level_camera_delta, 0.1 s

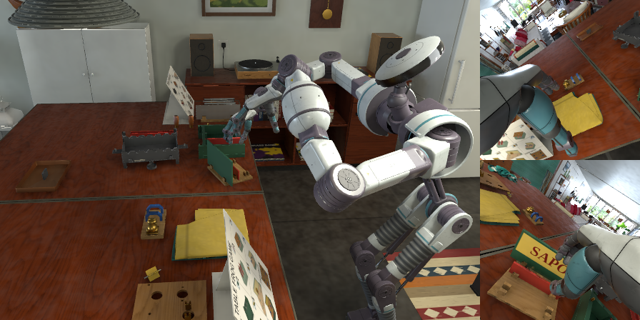R -11 832 1785, -24 96 -15, -81 -29 -52, 48, tips 21 24 153, 33 92 154, 9 92 154. L 69 590 1359, 0 100 0, 99 0 14, 119, tips 22 14 152, 30 -130 154, 6 -130 154. Base. Camera 1069, 1 47 88, 100 -1 0

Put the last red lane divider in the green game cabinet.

R503507489498506501501t500500500 L500500500 B500500500
